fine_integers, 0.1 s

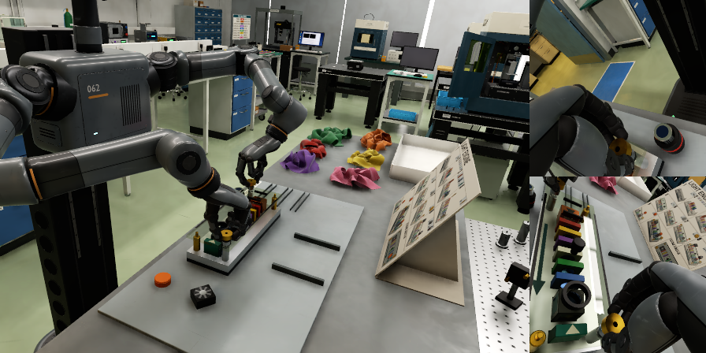R 541 -107 111, 0 -1 -100, 54 84 -1, 18, tips 16 29 123, 25 64 125, 6 62 124, -13 42 57. L 453 169 111, 0 -1 -100, 55 84 0, 17, tips 17 -30 123, 25 -63 124, 6 -65 125, -13 -41 58. Base. Camera 888 -692 545, -38 83 -40, 89 44 7
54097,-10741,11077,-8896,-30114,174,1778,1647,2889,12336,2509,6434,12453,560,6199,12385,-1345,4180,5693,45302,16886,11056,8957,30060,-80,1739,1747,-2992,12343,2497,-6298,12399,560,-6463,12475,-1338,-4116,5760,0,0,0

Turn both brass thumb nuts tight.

54022,-10736,11060,-15590,-27323,129,287,2006,5321,11516,2409,5041,11973,560,5139,11906,-1329,4166,5693,45217,16801,11041,15628,27240,33,250,1968,-5437,11418,2408,-5310,12115,560,-5106,11963,-1338,-4216,5660,-2,0,-4
